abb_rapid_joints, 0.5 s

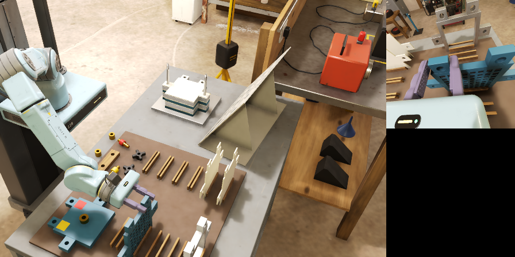R joints 56 56 28 90 113 43 3, 693 -361 143, 98 0 -21, 0 -100 1, 36. Torso joints 540. Base. Camera 1027 -869 962, -28 69 -66, 91 40 4
MoveAbsJ [56.3,56.3,27.8,89.9,112.8,43.1,2.9], vmax, fine, tool0;
g_MoveTo 36.1;
Set_torso [540.4];
Set_base [0.0,0.0,0.0];

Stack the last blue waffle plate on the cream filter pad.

MoveAbsJ [56.5,52.0,28.4,91.1,111.4,40.4,7.6], vmax, fine, tool0;
g_MoveTo 0.0;
Set_base [0.0,0.1,0.0];
